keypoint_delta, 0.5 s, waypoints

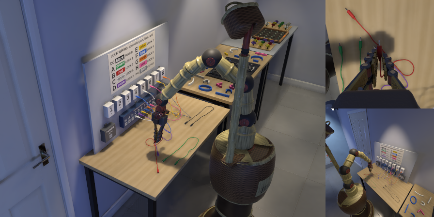R -22 1316 1708, -9 99 -10, -84 -3 54, 10. Base. Camera 1453, 1 54 84, 100 -1 0

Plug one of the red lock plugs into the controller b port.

R485494601466501525508500531 B500500500
